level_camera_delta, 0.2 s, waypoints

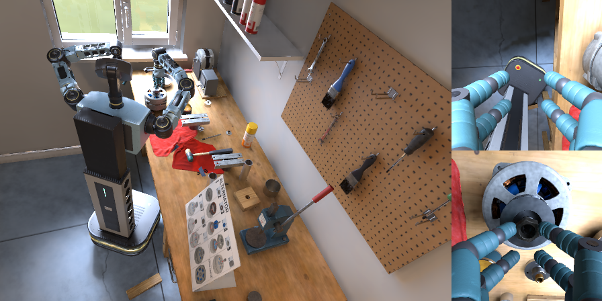R -230 1113 1540, 0 100 0, -43 0 90, 21, tips 18 -18 131, 19 19 131, -19 16 130, -19 -16 130. L -456 1081 1471, -1 100 2, 96 0 29, 36, tips 19 26 131, 19 -26 131, -19 -26 131, -19 25 131. Base. Camera 1281, 14 72 68, 98 -19 0

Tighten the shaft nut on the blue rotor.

R501500487500578500484t500507498i500487496m500492497r500509497 L500500500500500500499i500500500m500500500r500499499 B500500500
